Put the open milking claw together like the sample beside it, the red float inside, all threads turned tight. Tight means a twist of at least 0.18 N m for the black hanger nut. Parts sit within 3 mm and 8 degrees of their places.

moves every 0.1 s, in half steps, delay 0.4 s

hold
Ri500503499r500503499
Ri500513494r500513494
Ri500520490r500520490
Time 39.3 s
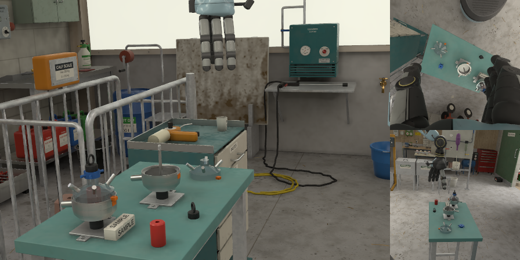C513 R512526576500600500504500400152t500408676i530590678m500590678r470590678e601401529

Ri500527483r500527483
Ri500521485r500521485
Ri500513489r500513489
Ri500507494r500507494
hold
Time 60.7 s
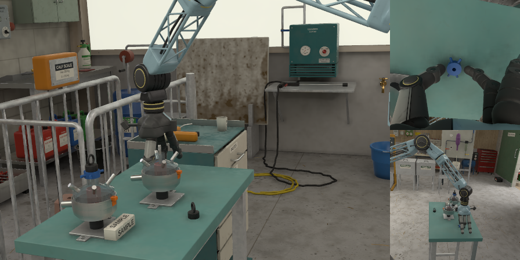C513 R467609602500600500526500597040t500467675i530621660m500530678r470625657e528466535

Rt500501500m500498499
Rt500504499i500502498m500493498r500498502
Rt500507498i500497502m500488496r500493506
R500496500t500507498i500494505m500487496r500491508
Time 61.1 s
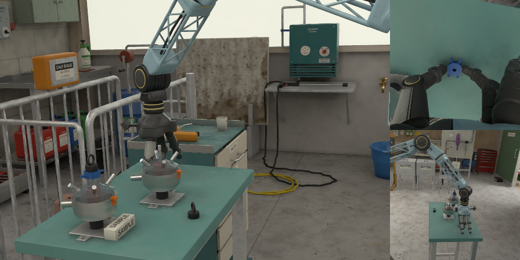C513 R467609602500600500526500597033t500470676i530621661m500526678r470625657e528466536

R500484500t500508498i500493505m500487496r500491507
R501464497500492500500i500495503r500491507
R502442492500480500500i500496503r500494504
R503424482500462500500i500493504r500497502
R504410467500444500500
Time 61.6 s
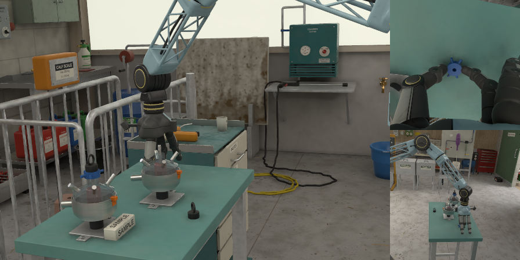C513 R467608602500600500526500597030t500470675i530614666m500524677r470618663e528465535

R505408456500430500500i500497502r500497502
R507414445499424498500i500496502
R508424438499422498500
R508432433499422498500
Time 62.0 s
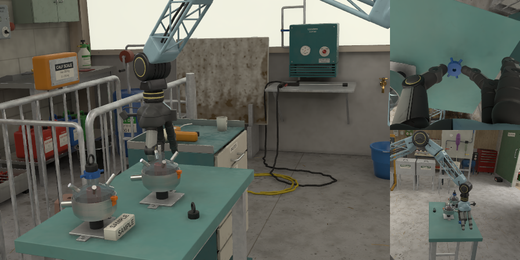C513 R468596599500600500507500600030t500471675i530606671m500524677r470609670e533454533

R509438428499422498500i500497501
R511444422499422498500i500497501
R511450415499424498500i500496502
R513456410499426498500i500496502
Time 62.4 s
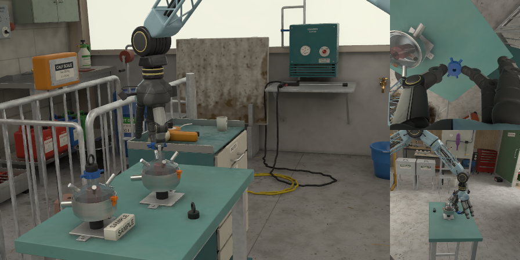C513 R469579588499600500455500589030t500471675i530601674m500524677r470606671e543439529

R511472411499434498500
R509490419500446500500
R507508440500464500500
R504518467499480498500
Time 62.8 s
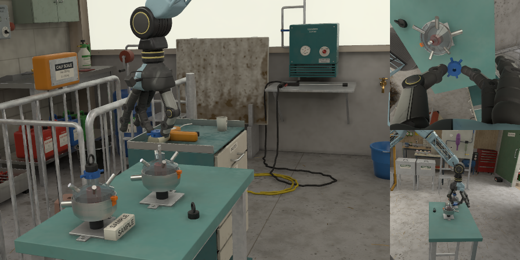C513 R471568572500600500415500553030t500471675i530597675m500524677r470606671e552428525

R504520486499492498500
R501514497
R500506500
hold
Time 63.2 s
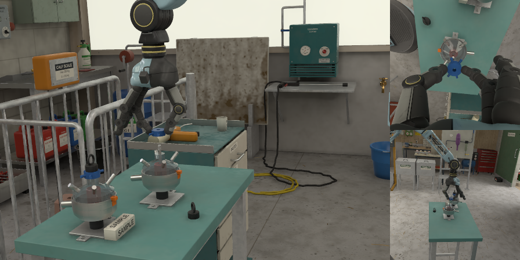C513 R473567557499600501402499521030t500471675i530595676m500524677r470606671e555424521

hold
R500500500
hold
hold
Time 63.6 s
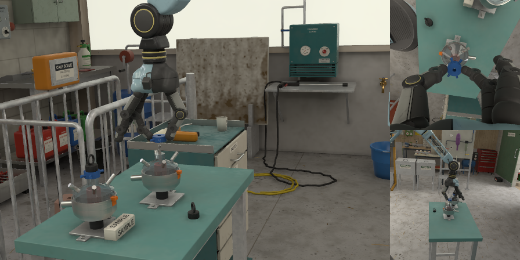C513 R473569556500600500402500520030t500471675i530595676m500524677r470606671e554425522

hold
R499504498499494498500
R498508497497490499500
R499512498497492499500
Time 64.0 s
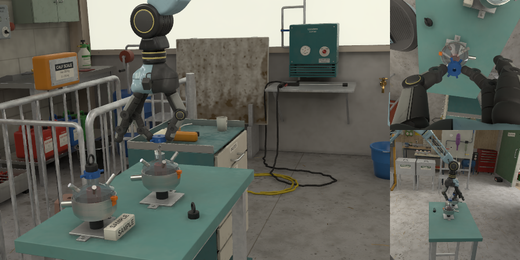C513 R473570556500600500402500520030t500471675i530595676m500524677r470606671e554425522

R502512499500496500500
R502514499500498500500
R501518497
R500522500
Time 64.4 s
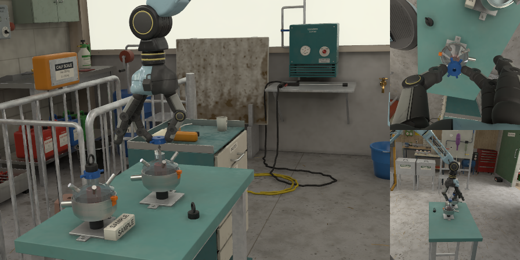C513 R473571556501600499401501515030t500471675i530595676m500524677r470606671e554426523

R500524500t500507498m500491497
R500520500t500502499m500497499
R500512500t500499500m500501500
R500506500
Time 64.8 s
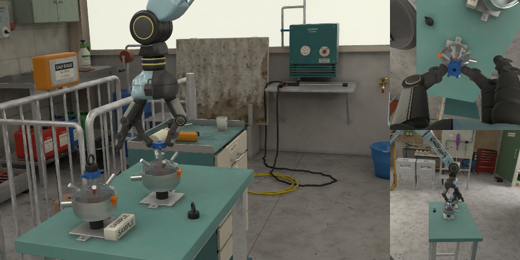C513 R473575556501600499401501514030t500471675i530595676m500524677r470606671e552428524

R500502500t500499500
Rt500499500m500501500
Rt500497500m500503500
Rt500494500i500510495m500507500r500506496
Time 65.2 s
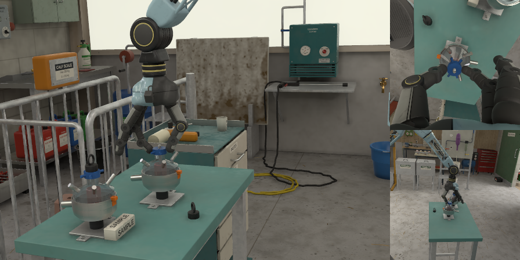C513 R473577556501600499401501514033t500469675i530595676m500526678r470606671e551429524

Rt500495500i500517491r500510493
Rt500498500i500522486r500509493
R500494500i500518487r500508494
R500484500r500509493
